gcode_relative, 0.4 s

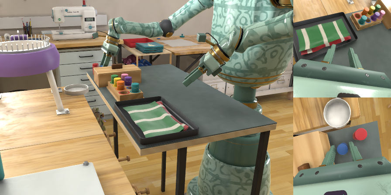R 582 -347 51, 38 0 -93, 0 -100 0, 41. L 408 192 123, 58 -40 -71, -57 -82 -1, 39. Base. Camera 884 1049 427, -33 -87 -35, -94 35 1

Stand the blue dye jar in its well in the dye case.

T1 G91 G1 X0.5 Y-0.2 Z-2.0
